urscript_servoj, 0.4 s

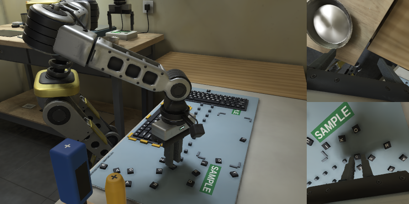R joints 84 111 -110 98 -92 65 -127, 212 -584 36, 0 0 -100, -91 -42 0, 18. L joints 127 87 -109 135 -75 101 -70, 279 316 236, 0 0 -100, 87 -50 0, 110. Torso joints 373. Base. Camera -3 -1070 452, 29 86 -43, 95 -32 0
servoj([1.4723, 1.9291, -1.9187, 1.7091, -1.5972, 1.1314, -2.2243]) # right
rq_move(213) # right
servoj([2.2191, 1.5132, -1.8982, 2.3622, -1.3133, 1.7704, -1.2210]) # left
rq_move(0) # left
set_torso([0.373])
set_base([0.000, 0.000, 0.0000])

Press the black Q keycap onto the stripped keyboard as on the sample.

servoj([1.4629, 1.9125, -1.9452, 1.7019, -1.5999, 1.0955, -2.2053]) # right
set_base([0.000, 0.000, -0.0001])
